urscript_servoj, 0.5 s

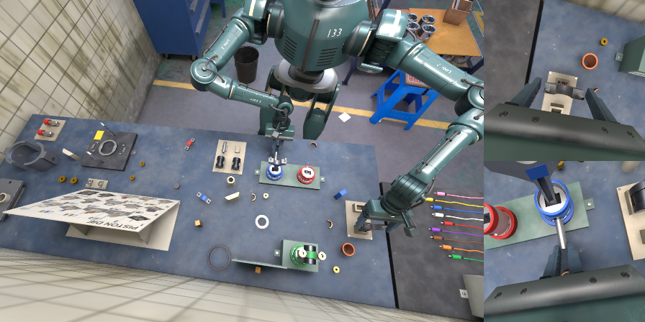R joints 85 16 -112 118 48 -74 98, 382 2 868, 41 10 -91, 25 -97 0, 14. L joints 100 58 -116 85 82 -59 46, 566 397 934, 32 10 -94, 26 -97 -1, 86. Torso joints 416. Base. Camera 814 56 1697, -37 -19 -91, -38 92 -4
servoj([1.4792, 0.2829, -1.9570, 2.0515, 0.8341, -1.2887, 1.7118]) # right
rq_move(223) # right
servoj([1.7507, 1.0060, -2.0317, 1.4879, 1.4284, -1.0279, 0.8089]) # left
rq_move(57) # left
set_torso([0.416])
set_base([0.000, 0.000, 0.0000])

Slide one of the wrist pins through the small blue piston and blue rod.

servoj([1.4774, 0.2792, -1.9529, 2.0227, 0.8421, -1.2739, 1.6895]) # right
rq_move(255) # right
servoj([1.7495, 1.0045, -2.0316, 1.4850, 1.4297, -1.0272, 0.8073]) # left
set_base([0.000, 0.000, -0.0001])
